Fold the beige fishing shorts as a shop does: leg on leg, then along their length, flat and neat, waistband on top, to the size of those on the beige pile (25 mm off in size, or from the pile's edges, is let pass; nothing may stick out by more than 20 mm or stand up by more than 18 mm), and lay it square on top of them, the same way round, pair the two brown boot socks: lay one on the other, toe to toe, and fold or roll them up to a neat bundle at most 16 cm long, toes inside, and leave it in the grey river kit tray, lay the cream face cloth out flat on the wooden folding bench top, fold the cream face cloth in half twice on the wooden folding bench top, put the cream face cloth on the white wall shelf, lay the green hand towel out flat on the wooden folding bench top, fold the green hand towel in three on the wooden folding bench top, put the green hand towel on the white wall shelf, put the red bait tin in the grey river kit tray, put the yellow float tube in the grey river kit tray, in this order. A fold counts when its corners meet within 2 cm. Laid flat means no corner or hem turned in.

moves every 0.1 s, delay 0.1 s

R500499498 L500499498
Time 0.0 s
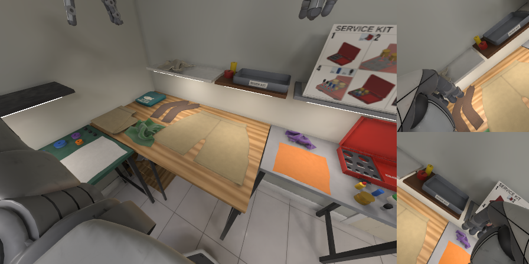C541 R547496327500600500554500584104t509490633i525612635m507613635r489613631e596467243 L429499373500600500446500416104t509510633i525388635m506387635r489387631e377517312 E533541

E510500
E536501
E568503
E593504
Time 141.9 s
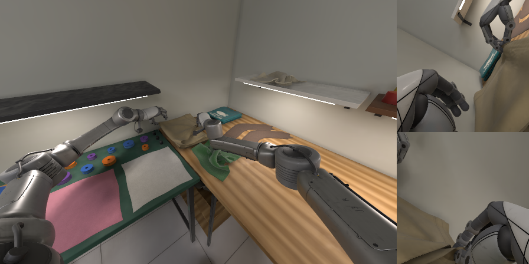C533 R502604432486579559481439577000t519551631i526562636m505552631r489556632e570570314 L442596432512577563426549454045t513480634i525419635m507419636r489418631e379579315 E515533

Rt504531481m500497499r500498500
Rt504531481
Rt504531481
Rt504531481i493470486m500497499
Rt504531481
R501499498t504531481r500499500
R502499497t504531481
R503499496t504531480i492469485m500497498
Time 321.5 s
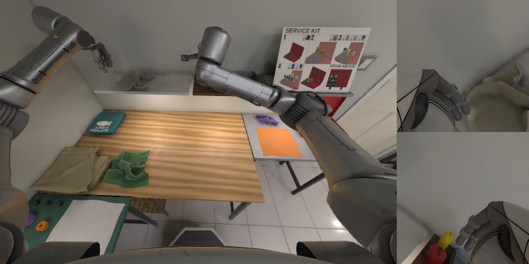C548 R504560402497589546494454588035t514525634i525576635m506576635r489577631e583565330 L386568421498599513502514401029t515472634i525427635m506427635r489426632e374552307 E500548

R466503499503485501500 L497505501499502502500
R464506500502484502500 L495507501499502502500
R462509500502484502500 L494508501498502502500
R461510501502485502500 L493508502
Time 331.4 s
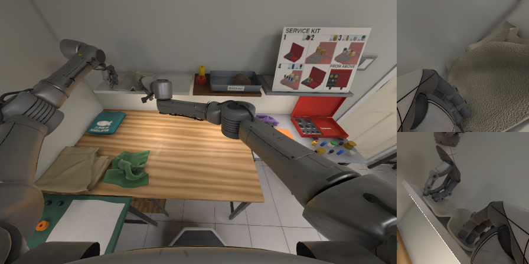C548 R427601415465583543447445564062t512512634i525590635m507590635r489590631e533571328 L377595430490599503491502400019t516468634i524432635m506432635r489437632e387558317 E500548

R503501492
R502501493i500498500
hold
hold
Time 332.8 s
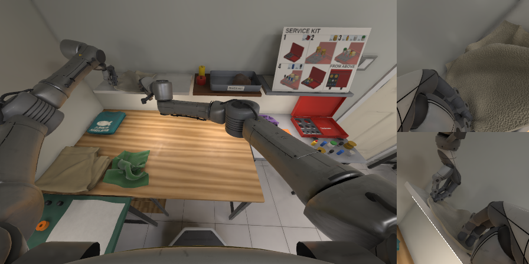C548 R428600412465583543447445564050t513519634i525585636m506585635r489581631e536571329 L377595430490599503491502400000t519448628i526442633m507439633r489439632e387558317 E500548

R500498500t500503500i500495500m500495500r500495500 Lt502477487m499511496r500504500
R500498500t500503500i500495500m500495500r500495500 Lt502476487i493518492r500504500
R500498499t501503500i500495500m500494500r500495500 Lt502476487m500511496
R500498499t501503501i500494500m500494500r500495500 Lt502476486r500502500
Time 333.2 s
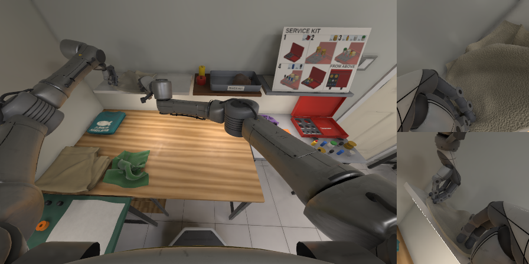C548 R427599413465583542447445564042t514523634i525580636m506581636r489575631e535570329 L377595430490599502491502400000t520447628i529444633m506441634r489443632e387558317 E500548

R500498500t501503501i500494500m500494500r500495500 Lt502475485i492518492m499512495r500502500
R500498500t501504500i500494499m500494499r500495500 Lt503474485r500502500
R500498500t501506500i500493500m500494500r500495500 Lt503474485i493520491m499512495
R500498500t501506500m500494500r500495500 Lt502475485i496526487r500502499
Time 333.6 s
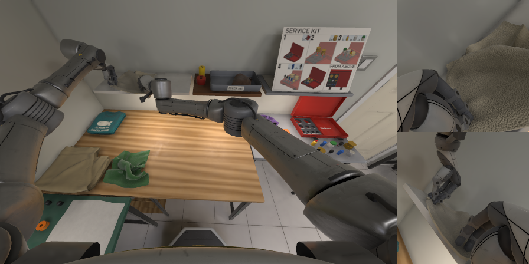C548 R427599413465583542447445565031t515527634i525574635m506575636r489569631e534569329 L377595430490599503491502400000t520445628i523439636m506450631r489445632e386558317 E500548

R500498500t501505500i500495500m500494500r500495500 Lt502475485m500504499
R500498499t501505499i500493499m500493499r500495500 Lt502475485i495527487r500502500
R500498499t501505500i500493500m500493499r500494500 Lt503475484
R500498500i499494500m500493499r500494500 Lt503474484i494527487m500503498r500502500
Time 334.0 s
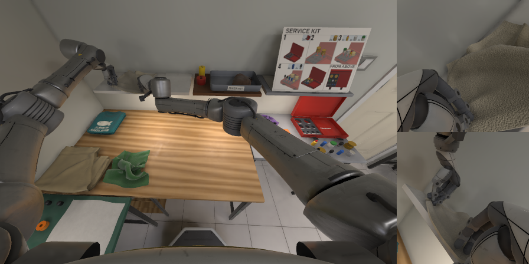C548 R426598414465584542447445565019t516534634i525567636m506570636r489563632e533569329 L377595430490599503491502400000t520444629i526440636m506453630r489447631e387558317 E500548

R500498500t501503500i499494499m500494499r500494500 Lt503474484
Rt501505500i500492499m500494499r500494499 Lt503474484i493527487m500502499
R501498500m500494500r500494499 Lt503474484
Rt501504500i500494500m500494500r500494499 Lt503474483i493528487
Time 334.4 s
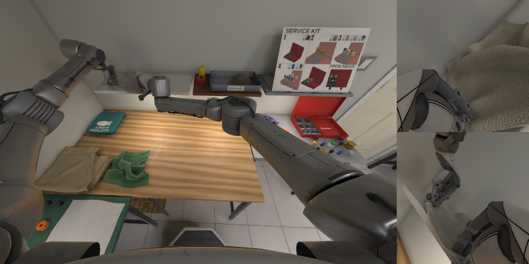C548 R426597414465583542447445564008t517539634i525561636m506564636r489557632e532568329 L377595430490599503491502400000t520444629i527440636m506454629r489449631e387558317 E500548

R501500499t501505500i499494500m500494500 Lt503474483
Rt501505500i499493499m500493499 Lt503473483m500502500
Rt501506500i499492498m500495499 Lt503473483i493528486m500502499
Rt501509497m500495497r500498500 Lt503473483i493529486
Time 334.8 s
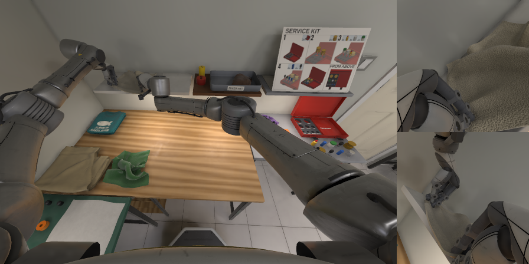C548 R426597414465583543447445564003t517540636i526557637m506561637r489553631e532568329 L376595430490599503491502400000t520444629i526440636m506454630r489449631e387558317 E500548

Rt503527489i496483493m500489495 Lt503472482m499502499
Rt506542478i493475488m499484492 Lt503472482
Rt507547473i491472485m499482491 Lt503472482
Rt507547473i491473486 Lt503472482
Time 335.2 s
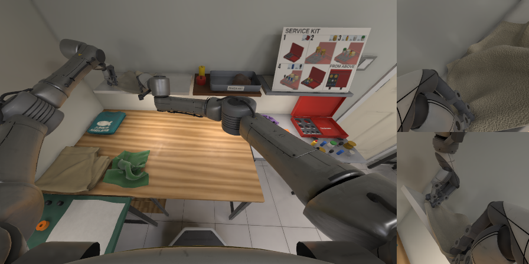C548 R426597414465583543447445564001t517541635i527555636m506561637r489553632e532568329 L376595430490599503491502400000t520444630i526440637m505456629r489449631e387558317 E500548

Rt507546474 Lt503472482
R501501499t507546474 Lt503472482
R502499499t507546474 L502501497500500500500t503472482
R503496499t507546474 L502498496501500500500t503472482
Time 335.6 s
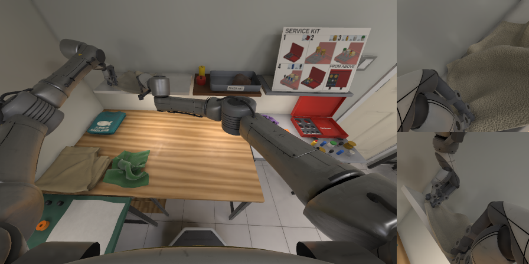C548 R426596414465583543447445564000t517542635i526555636m511561637r489553632e532568329 L377595430490599503491502400000t520444630i526440637m505456629r489449631e387558317 E500548

R504493498500501500500t507546474 L502494495502501500500t503472482
R504489497t507546474 L502490494503501500500t503472482
R505487495501501501500t507546474 L503486493503501499500t503472482
R505486495501501501500t507546474 L502486492503501499500t503472482e493495495
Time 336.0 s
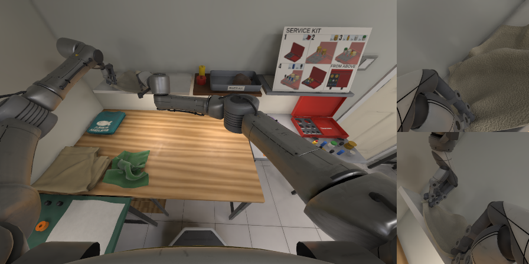C548 R427594413465583543448445565000t517542635i525555636m511561637r489552632e534566329 L377592429491599506491505401000t520444630i526440637m505456629r489449631e383559314 E500548

R505488496t507546473 L503487493503501499500t503472482e494496494
R504488497501501501500t507546473 L502487494503501499500t503472482
R504488497t507546474 L503488495503501499500t503472482
R505488497t507546474 L502489495503501499500t503472482i492530485r500497500
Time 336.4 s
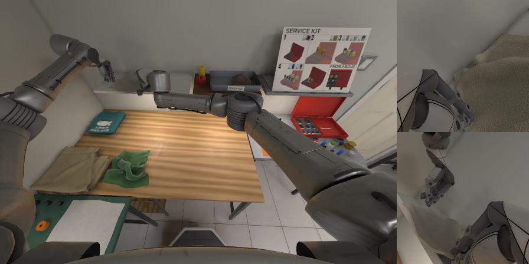C548 R428589413465582545450443565000t517542635i525555636m511561637r489552632e537565331 L378587427492599511489510401000t520444630i526440637m505456629r489449631e379558310 E500548

R504490497t507546474 L502490495503501499500t503472482r500496500
R503493497501501500500t507546473 L502492495t506473482i492529486
R502495497t507546473 L501495496501500500500t504480487i493524489m501499501
Rt507546473 Lt503488491i494519492m501497502
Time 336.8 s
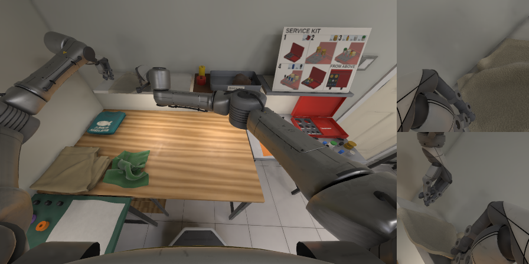C548 R429586412465582546450443565000t517542635i525555636m511561637r489552632e538563331 L378584426493599514488513402000t520443630i528440637m505456629r489446631e376557308 E500548

Rt507546473 Lt501495496i496515495m501495503
Rt507546473 L502499499t500503499i498510498m500493504
Rt507546473 Lt498510502i498503499m501492504
Rt507546473
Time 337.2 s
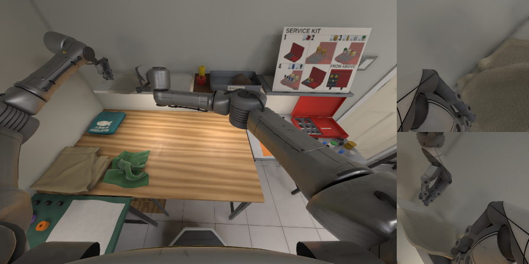C548 R429585412465582546450443565000t517542635i525555636m511561637r489552632e539563331 L378584426493599514488513402000t519448630i528442637m506453631r489445631e376557308 E500548

Rt507546473 L502499497501500499500t498509502i500498501m501491504r500496501
Rt507546473 L502499495503500499500t496521503i502487503m501481505r500489501
Rt507546473 L501499492505500499500t494534503i502474503m500469505r500471501
Rt507546473 L501500490508501498500t495532501i501469501m500472501r500470500
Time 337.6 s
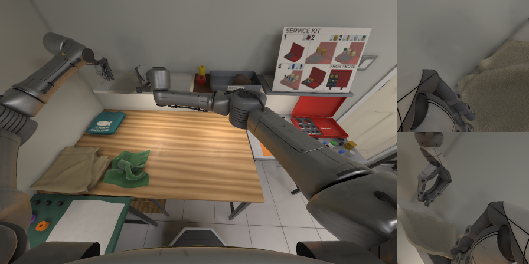C548 R429585412465582546450443565000t517542635i525555636m511561637r489552632e539563331 L378584425494598518488517402022t515470633i529429639m507433637r489432632e373559305 E500548

Rt507546473 L501500489509501498500i499480499m499483499
Rt507546473 L502501489509501498500t499508500i497487498m500489499
R502499499t507546473 L502501489509501497500i497496498m500494499r500498499
Rt507546473 L503502490509501497500t500500501i498501498
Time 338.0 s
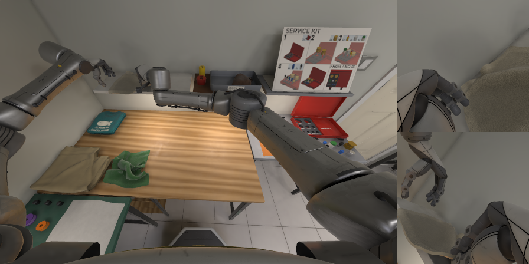C548 R429585412465582546450443565000t517542635i525555636m511561637r489552632e539563331 L378585422497595530488529405062t512489633i527408638m506414636r489411632e368563298 E500548

Rt507546473 L502502491509501497500t500499500
Rt507546473 L501503491509501498500t500499500
Rt507546473 L501503491509501498500t500499500i500501499
Rt507546473 L502503492509501497500t500499501i499501499
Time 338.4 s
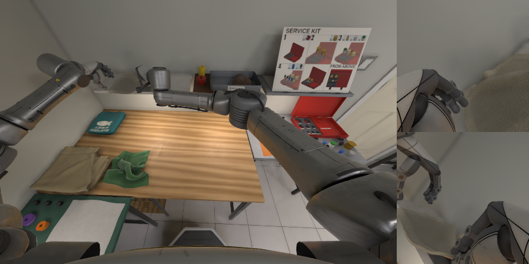C548 R429585412465582546450443565000t517542635i525555636m511561637r489552632e539563331 L379586419500591542488542410061t512488633i525410636m506412635r489411631e364569290 E500548

Rt507546473 L502504493509501497500
Rt507546473 L501505494509501498500
Rt507546473 L501508494508501498500
Rt507546473 L501512494507500498500
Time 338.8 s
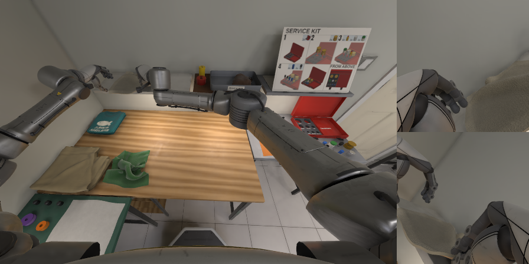C548 R429585412465582546450443565000t517542635i525555636m511561637r489552632e539563331 L379588417504584553488553416060t512487634i525411635m506412635r489411631e362576284 E500548

Rt507546473 L500515494506500498500
Rt507546473 L500517495506501498500
Rt507546473 L501517496507501498500
Rt507546473 L501514496507501498500
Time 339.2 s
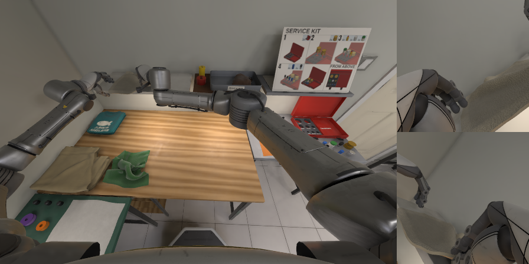C548 R429585412465582546450443565000t517542635i525555636m511561637r489552632e539563331 L378594416507579561489561422060t512487634i525411635m506412635r489411631e363585279 E500548

Rt507546473 L501511497505501498500
Rt507546473 L501506499503500499500
Rt507546473 L502503502
Rt507546473 L503501505
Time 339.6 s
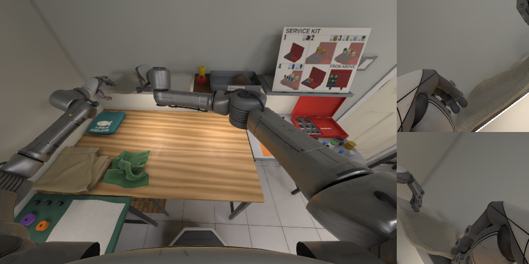C548 R429585412465582546450443565000t517542635i525555636m511561637r489552632e539563332 L379598416509575566490566426060t512487634i525411635m506412635r489411631e365592277 E500548

Rt507546473 L502500508
Rt507546473 L502500510
Rt507546473 L502499509
Rt507546473 L502499507
